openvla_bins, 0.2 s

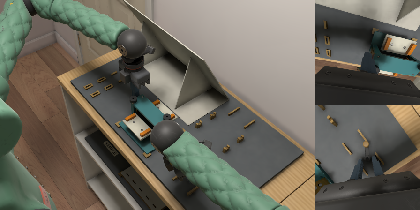R 97 205 1151, 34 59 73, 22 71 -67, 27. L -74 -40 1308, 1 68 73, 61 57 -54, 0. Camera 1033, -1 -68 -73

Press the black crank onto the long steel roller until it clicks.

128 128 128 128 128 128 63 128 128 128 128 128 128 0
